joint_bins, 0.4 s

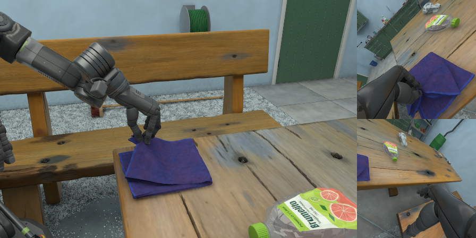R joints 108 37 -76 104 -114 91 -116, 557 -126 974, 0 0 -100, 100 0 0, 96, tips 15 -12 123, 21 106 124, 4 106 125, -13 107 122, -28 104 102. L joints 60 27 -36 101 15 -111 62, 586 236 820, 0 1 -100, -81 -58 0, 0, tips 14 -37 125, 22 -51 126, 3 -50 125, -13 -47 122, -28 -49 109. Torso joints 172. Camera 1006 -324 1209, -45 78 -43, 87 50 0

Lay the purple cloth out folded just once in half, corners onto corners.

128 128 128 128 128 128 128 255 128 128 128 128 128 128 128 128 128 128 128 128 128 128 128 164 128 138 87 136 132 102 0 128 128 128 128 128 128 128 128 128 128 128 128 128 128 128 128
